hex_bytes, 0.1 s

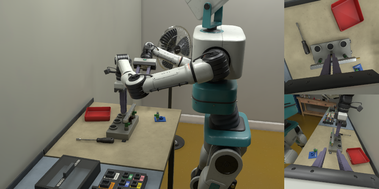R -12 638 1758, -19 57 -80, -97 0 23, 44. L -95 703 1551, 0 100 0, 26 0 97, 7. Base. Camera 1588, 0 37 93, 100 0 0

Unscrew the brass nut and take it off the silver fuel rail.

800800800800800800A867FD8047FF7FF807539FFE800800800
